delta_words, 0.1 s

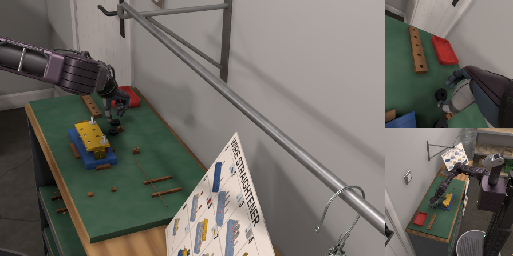R -215 790 1528, 0 100 0, 43 0 90, 36, tips 13 15 104, 20 64 105, 5 64 105, -8 34 55, -18 33 50. Base. Camera 841, 1 47 88, 100 -3 0

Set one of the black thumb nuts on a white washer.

R down 14 open 1t500499500i500500500m500500500r500501500l500500500 B500500500
